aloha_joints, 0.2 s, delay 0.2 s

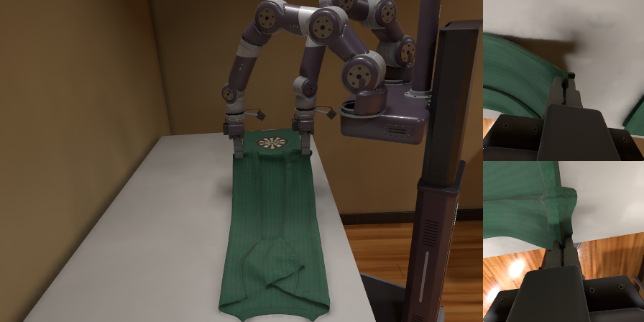R joints -55 35 25 102 -1 17 26, 272 113 159, 1 1 -100, 50 -87 0, 8. L joints 5 38 29 86 -1 27 26, 475 231 159, 0 0 -100, 51 -86 0, 8. Torso joints 828. Base. Camera -235 1206 657, 53 -74 -40, -83 -55 -8
[0.095, 0.666, 0.498, 1.494, -0.013, 0.479, 0.445, 0.09, -0.962, 0.616, 0.436, 1.773, -0.011, 0.304, 0.448, 0.08, 0.828, 0.000, 0.000, 0.000]

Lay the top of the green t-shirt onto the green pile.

[0.085, 0.550, 0.452, 1.541, -0.010, 0.598, 0.452, 0.06, -0.951, 0.481, 0.387, 1.837, -0.009, 0.428, 0.434, 0.00, 0.828, 0.000, 0.000, 0.000]
